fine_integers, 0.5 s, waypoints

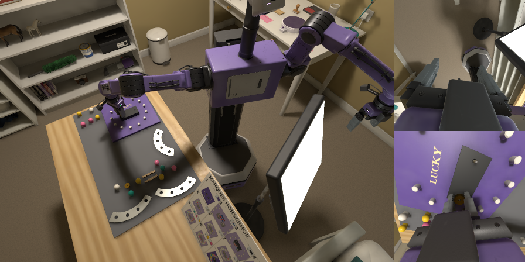R -55 -666 62, 0 0 -100, 68 73 0, 25. L 439 390 306, 0 0 -100, 0 -100 0, 94. Base. Camera 834 -356 1060, -56 8 -83, 19 98 -3
-5509,-66587,6179,11445,29250,-17,2503,43883,39036,30635,-31415,-1,1,9400,0,0,0

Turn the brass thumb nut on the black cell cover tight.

-5477,-66515,6155,25715,18046,-21,1954,43845,39044,30643,-31419,-1,-2,9400,-3,0,-2
